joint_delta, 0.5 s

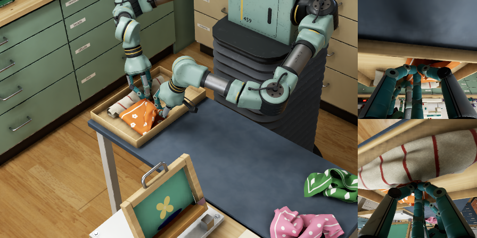R joints 65 48 -60 107 -128 101 74, 505 -186 50, 12 36 -92, -64 74 20, 0, tips 0 -8 149, 7 4 148, -3 5 147. L joints 73 13 -73 90 -130 90 83, 523 -85 45, 7 -45 -89, 80 56 -22, 0, tips 0 9 145, 5 -5 144, -6 -4 144. Torso joints 302. Base. Camera 1540 1012 1324, -53 -53 -66, -68 74 -5

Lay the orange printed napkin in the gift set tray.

R496507501510500501505501t500496496i502501496m493501497 L497508499520495503514503t500505500i506499502m495498502 B500500500
